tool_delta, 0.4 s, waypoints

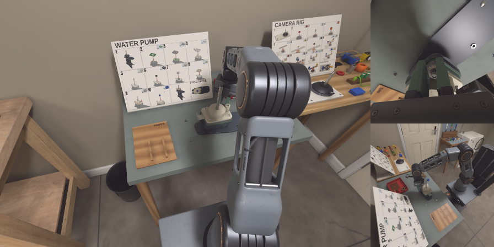R 162 491 560, -2 100 -3, 92 1 -39, 15. Base. Head -14 49. Camera 590, 0 75 66, 100 0 0

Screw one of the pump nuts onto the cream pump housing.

R500498500500500483485 B500500500
